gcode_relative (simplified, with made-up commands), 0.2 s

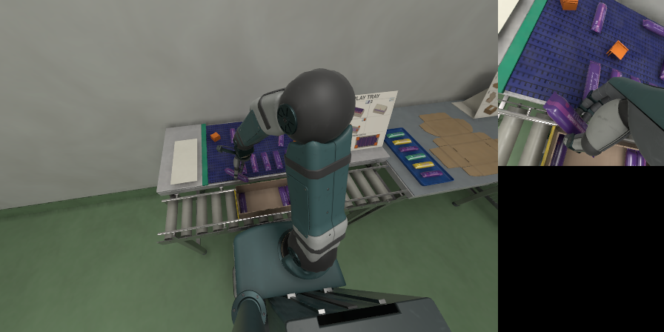R 415 171 955, -44 27 -86, 82 -26 -50, 29, tips 15 24 124, 21 67 126, 4 69 125. Base. Head -7 56. Camera 11 165 1610, 56 -7 -83, -12 -99 0

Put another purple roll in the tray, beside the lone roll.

G91 G1 X-29.4 Y-20.1 Z3.2 A-2.9 B7.5 C-18.7 S14.2
